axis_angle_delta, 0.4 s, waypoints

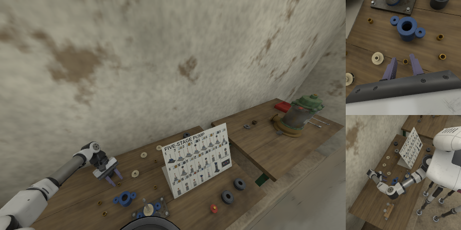R 637 114 54, -50 -28 -82, -49 87 0, 35. Base. Camera 247 -38 734, 71 -35 -61, -44 -90 0

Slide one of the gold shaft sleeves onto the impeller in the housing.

position: -0.2 0.1 -3.4; rotation: 0.94 -0.35 0.02 0.2
base: 0.0 0.0 0.0
